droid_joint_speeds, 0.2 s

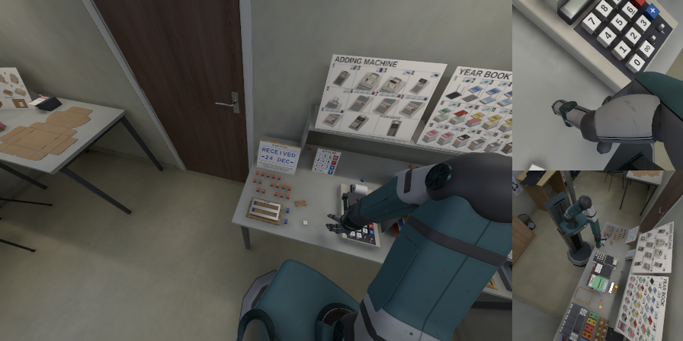R joints -14 35 133 9 83, 397 119 74, -18 57 -80, 31 -74 -60, 0, tips 64 45 113, 21 47 121, 5 37 105. Torso joints 707. Base. Camera -2 218 850, 46 36 -81, 62 -79 0

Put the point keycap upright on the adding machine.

[-0.41, 0.13, -0.03, 0.02, 0.37, 1.00, 0.000, 0.000, 0.000, 0.000, 0.000, 0.000, 0.000, 0.000, 0.000, 0.000, 0.000, 0.000, 0.00]
